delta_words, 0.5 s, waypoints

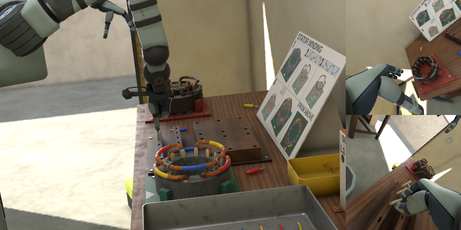R -95 491 1433, -2 100 -1, -5 1 100, 3, tips 13 28 104, 13 50 105, 5 37 62, -8 34 55. L -208 277 1792, 1 100 0, -93 1 -37, 81, tips 13 10 103, 18 -89 104, 3 -89 105, -11 -90 102. Base. Camera 574, -3 31 95, 99 10 0

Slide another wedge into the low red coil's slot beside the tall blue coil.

R up 12 close 3t500502500i500497500m500499499r500500499 L right 0 tipaway 0 B500500500
